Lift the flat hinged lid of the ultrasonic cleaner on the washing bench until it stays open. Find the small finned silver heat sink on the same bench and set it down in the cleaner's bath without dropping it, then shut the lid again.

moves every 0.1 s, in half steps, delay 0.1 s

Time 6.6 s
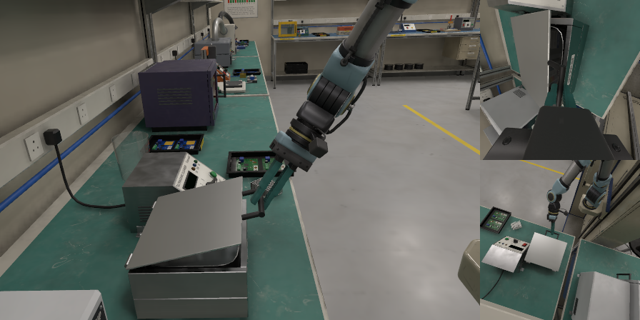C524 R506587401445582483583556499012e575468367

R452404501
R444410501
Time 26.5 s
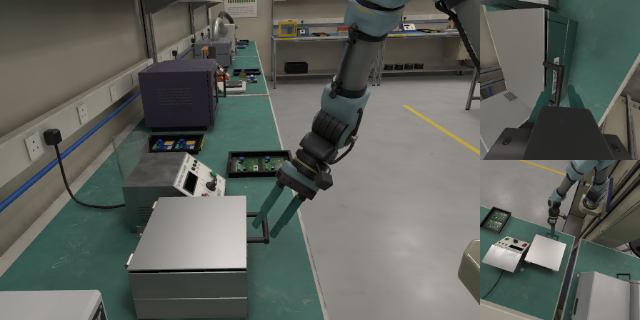C524 R510605401444581483582557500033e562474373

R543428514500500500536
R545414514
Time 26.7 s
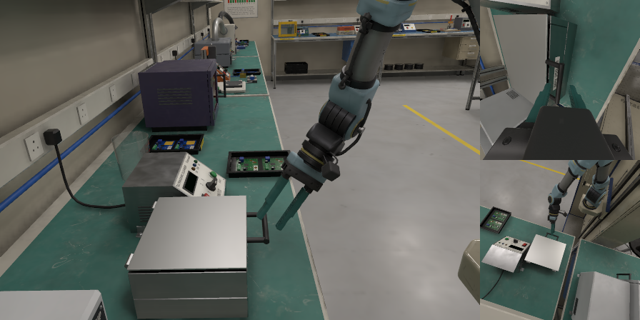C524 R513599402443580483582558500037e567471371

R539410512500500500535
R533416509
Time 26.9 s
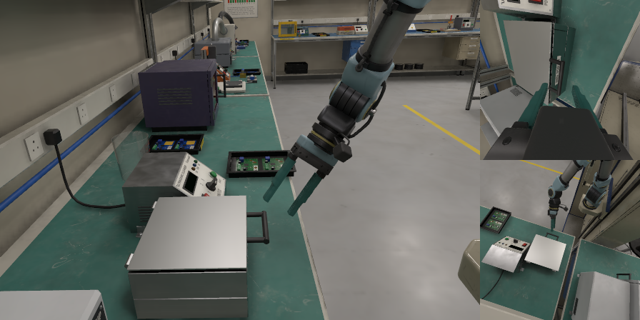C524 R518590404443580483582558500055e577467366

R525432506
R517452506
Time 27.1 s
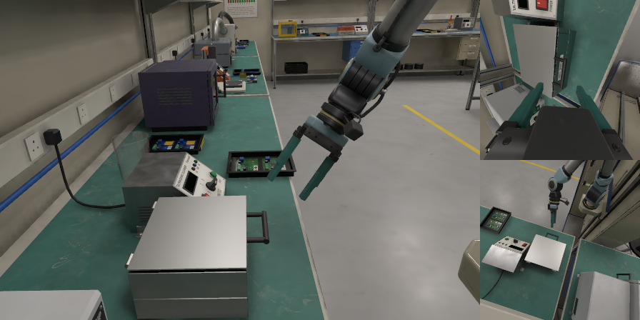C524 R522581405443580483582558500073e586464362

R510472503
hold
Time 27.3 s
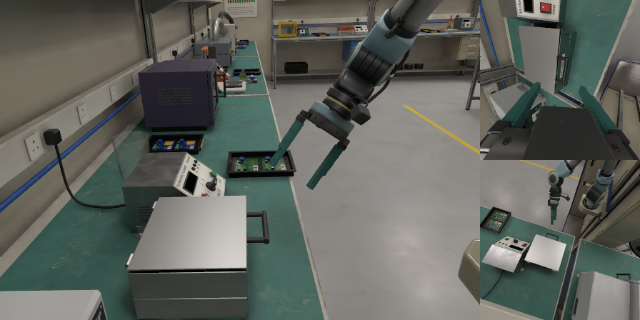C524 R523576405443580483582558500080e591463359

hold
hold
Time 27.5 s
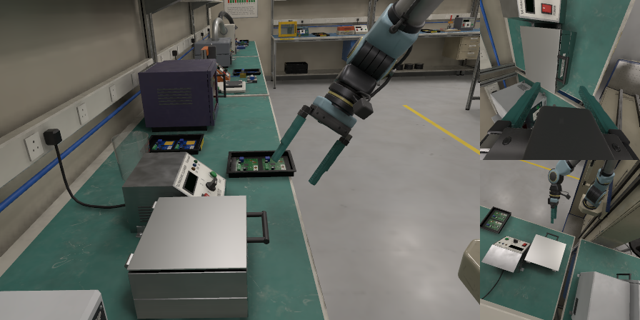C524 R524574405443580483582558500080e592462358

hold
R500498500
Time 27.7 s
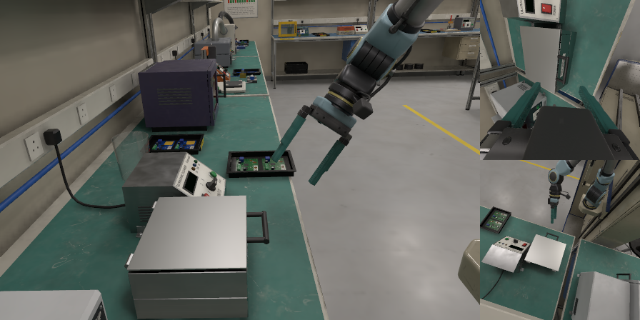C524 R524574405443580483582558500080e592462358

hold
hold
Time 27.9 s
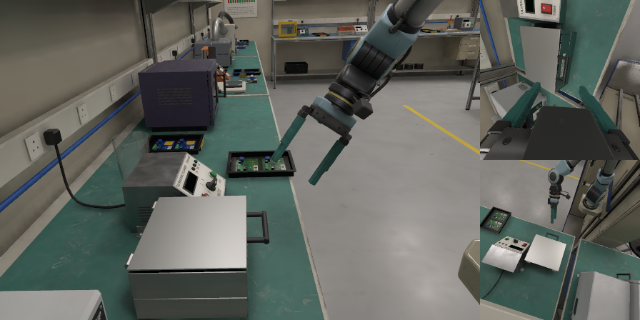C524 R524574405443580483582558500080e592462358

hold
hold
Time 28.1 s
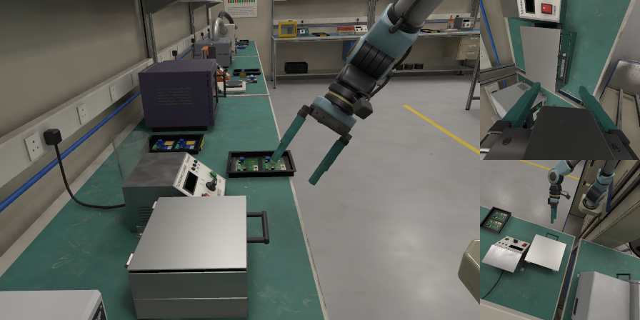C524 R524574405443580483582558500080e592462358

hold
hold
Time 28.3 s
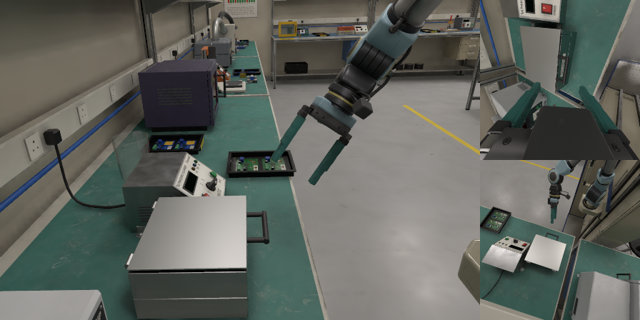C524 R524574405443580483582558500080e592462358

hold
hold
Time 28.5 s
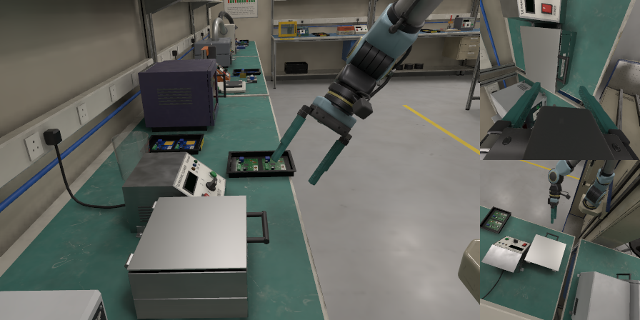C524 R524574405443580483582558500080e592462358

hold
hold
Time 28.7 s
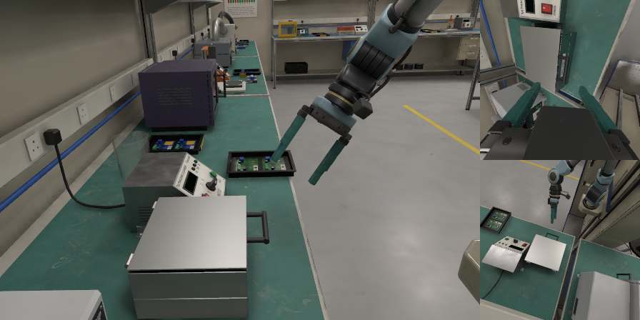C524 R524574405443580483582558500080e592462358

hold
hold
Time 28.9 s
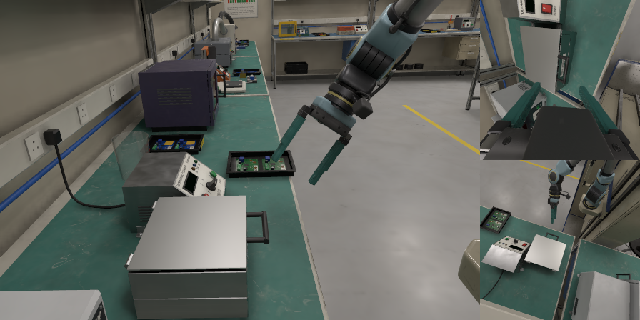C524 R524574405443580483582558500080e592462358

done
